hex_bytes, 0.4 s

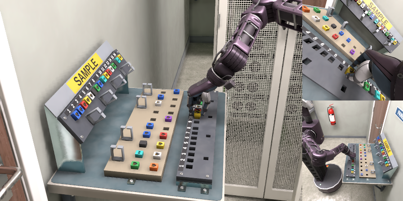R 121 552 939, -1 100 -1, -98 -1 19, 8, tips 13 25 104, 13 53 106, 5 37 53, -8 35 48, -18 35 43. Base. Camera 597, -2 47 88, 100 5 0

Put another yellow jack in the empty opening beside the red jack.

80080184D800800800FFF800800800800800800800800800800800800800800800800800800
